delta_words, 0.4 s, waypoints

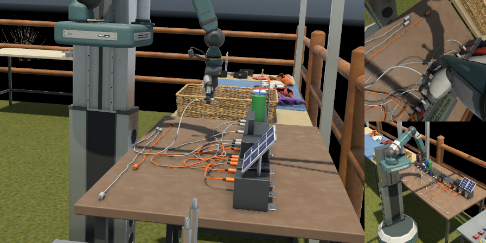R 112 331 1934, -4 80 -60, 12 60 79, 0, tips 18 40 104, 19 61 107, 7 45 62. Base. Camera 498, 1 21 98, 100 -4 0

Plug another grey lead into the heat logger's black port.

R right 49 down 101 near 7t503519488i503481488m500500500 B500500500
